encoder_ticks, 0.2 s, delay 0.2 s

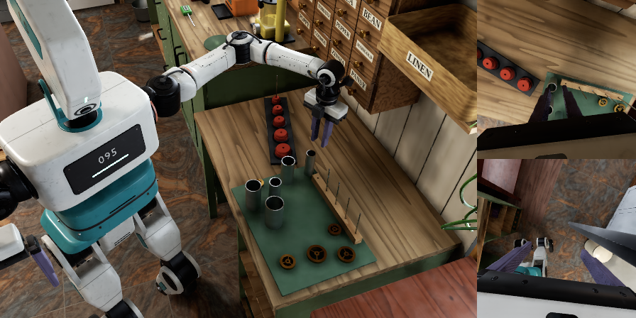R joints -2 123 34 117 -45 99 -125, 300 -310 396, -1 0 -100, -22 -97 0, 128. L joints 80 95 -78 87 -89 93 -99, 333 613 177, -1 0 -100, 100 -3 -1, 30. Torso joints 312. Base. Camera 852 -265 1128, -49 48 -72, 71 70 -2
2029,3448,2440,3379,1531,3175,621,128,2961,3134,1161,3043,1030,3104,917,30,312,0,0,2048

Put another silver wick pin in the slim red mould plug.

2030,3448,2441,3379,1532,3176,622,128,2950,2999,1180,2992,1003,3106,951,30,312,0,0,2048
